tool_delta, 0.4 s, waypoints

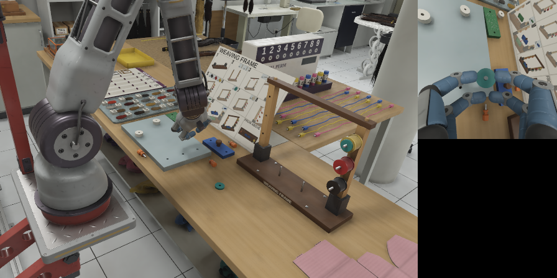R -10 543 982, 3 75 66, 78 -43 46, 23, tips 19 -21 131, 18 18 131, -18 9 128, -18 -10 128. Base. Camera 648, 4 51 86, 100 -8 0

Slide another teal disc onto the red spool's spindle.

R416555453468516548486t500505498i500494497m500500500r500500500 B500501500
